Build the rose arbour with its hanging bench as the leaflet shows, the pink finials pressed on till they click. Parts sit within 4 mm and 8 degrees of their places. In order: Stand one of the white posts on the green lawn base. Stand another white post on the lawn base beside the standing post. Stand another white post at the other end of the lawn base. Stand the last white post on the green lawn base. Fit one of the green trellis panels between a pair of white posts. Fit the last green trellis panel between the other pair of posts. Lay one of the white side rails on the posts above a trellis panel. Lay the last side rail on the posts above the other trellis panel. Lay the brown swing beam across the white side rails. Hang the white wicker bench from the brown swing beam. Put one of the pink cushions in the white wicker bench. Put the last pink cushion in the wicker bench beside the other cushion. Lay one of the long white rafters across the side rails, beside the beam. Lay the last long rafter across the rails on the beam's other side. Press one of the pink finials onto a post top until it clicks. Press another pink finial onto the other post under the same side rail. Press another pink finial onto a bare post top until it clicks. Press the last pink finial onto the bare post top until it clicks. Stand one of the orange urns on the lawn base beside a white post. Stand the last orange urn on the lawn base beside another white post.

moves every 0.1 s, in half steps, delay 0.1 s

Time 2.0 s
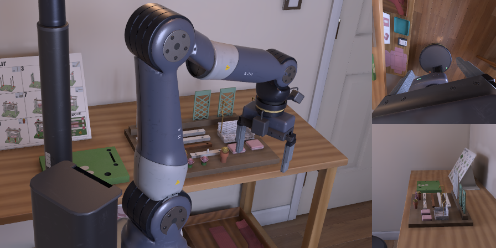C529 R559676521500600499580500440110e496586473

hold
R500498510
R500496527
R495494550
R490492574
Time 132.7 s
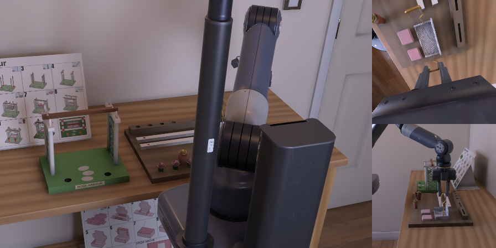C529 R580722685500600499464501593026e564623611

hold
hold
R497478497
R489456496
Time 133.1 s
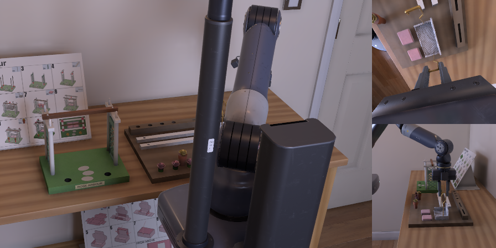C529 R579720685500600499464501593026e563622610

R459446493
R428450487
R405462486
R396476484
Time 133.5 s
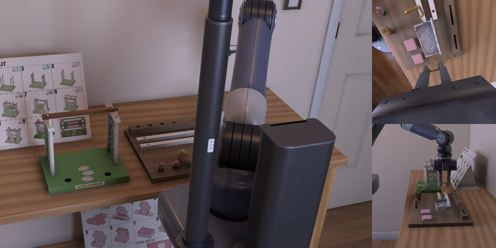C529 R566710683501600499464501593026e556616606

R390488484
R392494485
R392498485
R390496485
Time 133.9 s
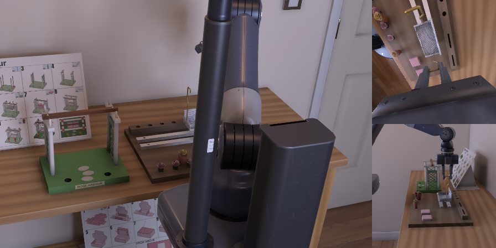C529 R542709681501600499464501593026e545613604

R392496483
R394496483
R394496485
R390496485
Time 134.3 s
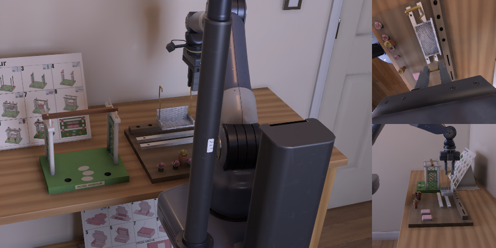C529 R518708678501600499464501593026e534613602

R392496485
R394496485
R394496483
R391496479
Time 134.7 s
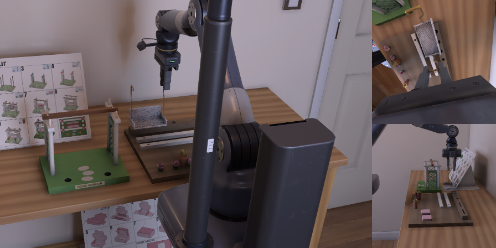C529 R494708675501600499464501593026e523616602

R394494476
R398496474
R398494467
R399496461
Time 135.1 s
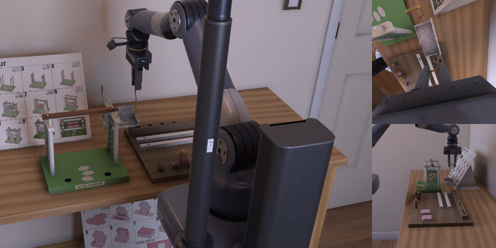C529 R474708670501600499464501593026e515619601

R401496452
R411496442
R425494429
R438496413498500502500
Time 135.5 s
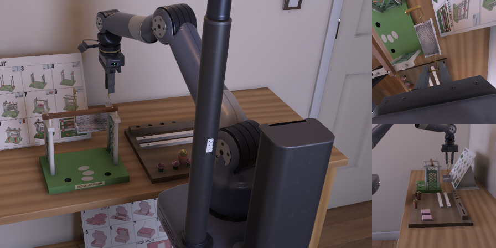C529 R451707657501600500464501593026e502621595

R467496409
R495498411
R507498431
R512498454
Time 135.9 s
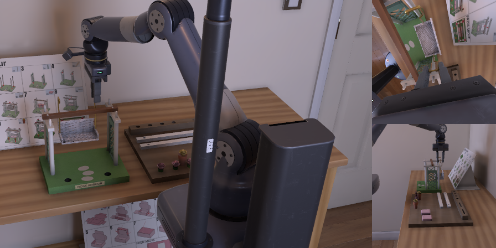C529 R446707641501600499464501593026e502615587

R509498477
hold
hold
hold
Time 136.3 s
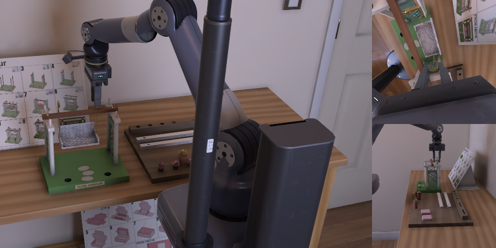C529 R447707636501600499464501593026e503611583

hold
hold
R504498501
R506496501
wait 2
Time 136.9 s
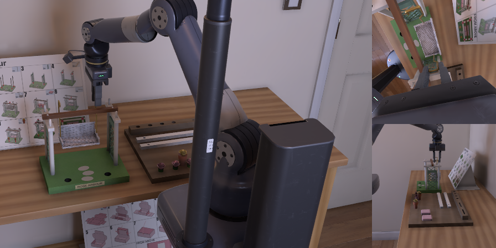C529 R448707637501600499464501593026e503611583

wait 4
R510500481
R517500466502500500500
R518498461
R515500466
